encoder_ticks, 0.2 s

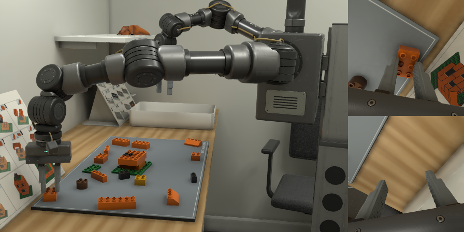R joints 117 19 -121 85 -71 27 -88, 590 -210 976, 0 0 -100, 88 -48 0, 61. L joints 94 39 -132 35 -68 33 31, 596 591 821, 0 0 -100, 87 49 0, 24. Torso joints 664. Base. Camera -76 1487 1242, 34 -92 -20, -94 -35 2
3385,2270,674,3013,1236,2358,1043,61,3120,2493,545,2452,1279,2428,2402,24,664,0,0,2048

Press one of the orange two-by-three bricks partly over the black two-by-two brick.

3384,2269,673,3012,1236,2359,1043,61,3121,2492,542,2449,1277,2432,2400,0,664,0,0,2048
